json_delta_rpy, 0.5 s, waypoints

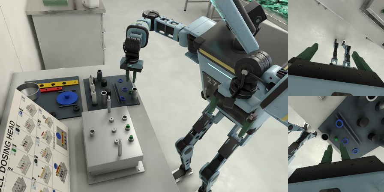R 360 -389 912, 1 1 -100, 69 -72 0, 24. L 361 175 1122, -1 0 -100, 0 -100 0, 110. Base. Camera 882 387 1612, -48 -59 -65, -82 57 8

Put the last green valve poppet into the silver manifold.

{"right": {"position": {"x": -2.4, "y": -2.9, "z": -75.2}, "rotation": {"roll": 0.0, "pitch": 0.0, "yaw": 1.0}}, "left": {"position": {"x": 0.5, "y": 0.0, "z": -0.2}}}
